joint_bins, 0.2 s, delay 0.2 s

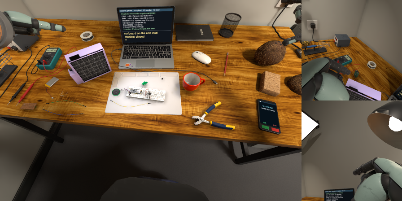R joints 42 100 -28 111 17 26 125, 539 -248 325, 13 94 -32, 90 2 43, 61, tips 13 -11 103, 13 89 104, 5 37 62. L joints 10 120 27 139 -136 89 -38, 481 295 319, 74 -35 -58, -27 -94 21, 61, tips 13 11 103, 13 -89 104, 5 -37 62. Torso joints 151. Camera 200 9 495, 52 9 -85, 12 -99 -3

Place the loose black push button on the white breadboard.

128 128 128 128 128 128 128 192 128 128 128 128 128 128 128 128 128 152 106 95 116 151 101 201 192 128 128 128 128 128 128 128 128 128 128
